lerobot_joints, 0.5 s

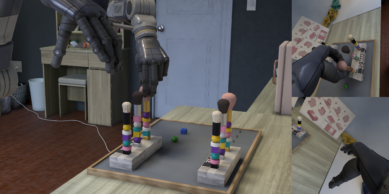R joints 0 28 12 119 2 -110 -12, 460 -244 1098, 0 0 -100, 100 0 0, 96, tips 15 -12 123, 21 106 124, 4 106 125, -13 107 122, -28 104 102. L joints 69 57 -101 111 61 -57 -9, 415 137 975, 0 1 -100, -62 79 1, 26, tips 16 -26 124, 24 -67 125, 6 -66 126, -9 -41 58, -21 -40 53. Torso joints 699. Base. Camera 822 -856 1198, -37 90 -22, 92 38 1
{"right_j1.pos": -0.2, "right_j2.pos": 28.2, "right_j3.pos": 12.5, "right_j4.pos": 119.2, "right_j5.pos": 1.8, "right_j6.pos": -110.5, "right_j7.pos": -11.6, "right_grip.pos": 100, "right_thumb_x.pos": 14.9, "right_thumb_y.pos": -12.0, "right_thumb_z.pos": 123.1, "right_index_x.pos": 21.1, "right_index_y.pos": 105.6, "right_index_z.pos": 124.2, "right_middle_x.pos": 3.9, "right_middle_y.pos": 106.3, "right_middle_z.pos": 125.3, "right_ring_x.pos": -12.5, "right_ring_y.pos": 106.7, "right_ring_z.pos": 121.6, "right_little_x.pos": -28.2, "right_little_y.pos": 104.4, "right_little_z.pos": 102.2, "left_j1.pos": 68.9, "left_j2.pos": 56.6, "left_j3.pos": -100.5, "left_j4.pos": 110.8, "left_j5.pos": 60.6, "left_j6.pos": -57.0, "left_j7.pos": -9.4, "left_grip.pos": 27, "left_thumb_x.pos": 15.6, "left_thumb_y.pos": -25.9, "left_thumb_z.pos": 124.3, "left_index_x.pos": 23.8, "left_index_y.pos": -66.8, "left_index_z.pos": 125.1, "left_middle_x.pos": 6.0, "left_middle_y.pos": -66.0, "left_middle_z.pos": 125.6, "left_ring_x.pos": -9.5, "left_ring_y.pos": -41.1, "left_ring_z.pos": 57.7, "left_little_x.pos": -21.2, "left_little_y.pos": -40.1, "left_little_z.pos": 52.9, "t1.pos": 698.5, "forward.pos": 0.0, "left.pos": 0.0, "turn_left.pos": 0.0}

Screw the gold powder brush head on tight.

{"right_j1.pos": -0.2, "right_j2.pos": 28.2, "right_j3.pos": 12.5, "right_j4.pos": 119.3, "right_j5.pos": 1.8, "right_j6.pos": -110.6, "right_j7.pos": -11.6, "right_grip.pos": 100, "right_thumb_x.pos": 14.9, "right_thumb_y.pos": -12.0, "right_thumb_z.pos": 123.1, "right_index_x.pos": 21.1, "right_index_y.pos": 105.6, "right_index_z.pos": 124.3, "right_middle_x.pos": 3.9, "right_middle_y.pos": 106.3, "right_middle_z.pos": 125.3, "right_ring_x.pos": -12.6, "right_ring_y.pos": 106.7, "right_ring_z.pos": 121.6, "right_little_x.pos": -28.2, "right_little_y.pos": 104.3, "right_little_z.pos": 102.2, "left_j1.pos": 49.7, "left_j2.pos": 65.0, "left_j3.pos": -91.5, "left_j4.pos": 85.3, "left_j5.pos": 101.5, "left_j6.pos": -78.3, "left_j7.pos": -79.9, "left_grip.pos": 11, "left_thumb_x.pos": 16.2, "left_thumb_y.pos": -40.2, "left_thumb_z.pos": 120.5, "left_index_x.pos": 22.8, "left_index_y.pos": -60.6, "left_index_z.pos": 123.3, "left_middle_x.pos": 5.7, "left_middle_y.pos": -59.6, "left_middle_z.pos": 123.2, "left_ring_x.pos": -10.1, "left_ring_y.pos": -43.7, "left_ring_z.pos": 55.5, "left_little_x.pos": -21.5, "left_little_y.pos": -41.8, "left_little_z.pos": 50.7, "t1.pos": 698.5, "forward.pos": -0.1, "left.pos": 0.0, "turn_left.pos": 0.0}
